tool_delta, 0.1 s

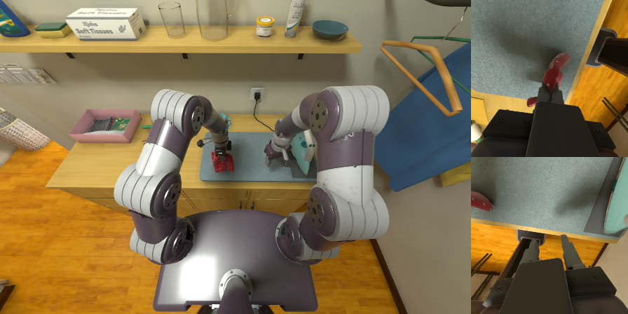R 172 620 372, 0 100 0, 94 0 34, 46. L -64 666 426, 0 100 0, 0 0 -100, 7. Base. Head 0 57. Camera 1678, 0 84 54, 100 0 0

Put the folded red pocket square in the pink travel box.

R500500500 L498498485500500500499
